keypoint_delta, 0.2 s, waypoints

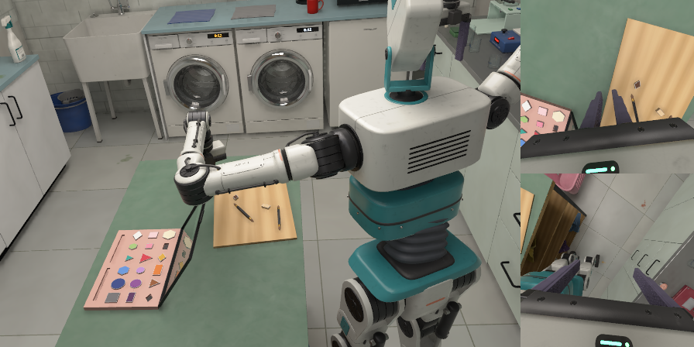R 505 571 1421, 0 100 0, 93 0 37, 128. L -238 892 1266, -2 100 2, 90 1 44, 23. Base. Camera 963, -5 55 83, 100 8 0

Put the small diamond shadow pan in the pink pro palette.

R500500500 L541512528502500499503500497 B500500500
